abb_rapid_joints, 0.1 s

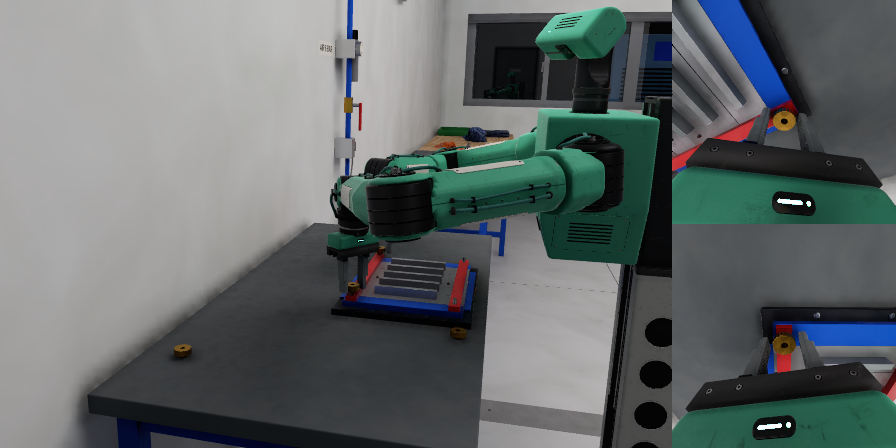R joints 71 41 -78 111 77 -95 149, 528 -159 908, 0 0 -100, -98 -17 0, 43. L joints 85 42 -95 111 84 -83 -149, 529 165 910, 0 0 -100, 62 78 0, 40. Torso joints 630. Base. Camera 251 1453 1356, 23 -95 -23, -97 -24 1
T_ROB_R: MoveAbsJ [71.3,40.7,-77.9,111.3,76.6,-94.6,148.5], vmax, fine, tool0;
T_ROB_R: g_MoveTo 42.8;
T_ROB_L: MoveAbsJ [85.5,42.1,-95.1,111.3,83.8,-83.4,-148.7], vmax, fine, tool0;
T_ROB_L: g_MoveTo 40.4;
Set_torso [630.0];
Set_base [0.0,0.0,0.0];

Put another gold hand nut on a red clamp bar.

T_ROB_R: MoveAbsJ [73.0,41.0,-80.1,111.5,77.3,-93.1,119.7], vmax, fine, tool0;
T_ROB_R: g_MoveTo 45.4;
T_ROB_L: MoveAbsJ [84.3,42.1,-93.8,111.3,83.0,-84.2,-119.9], vmax, fine, tool0;
T_ROB_L: g_MoveTo 43.9;
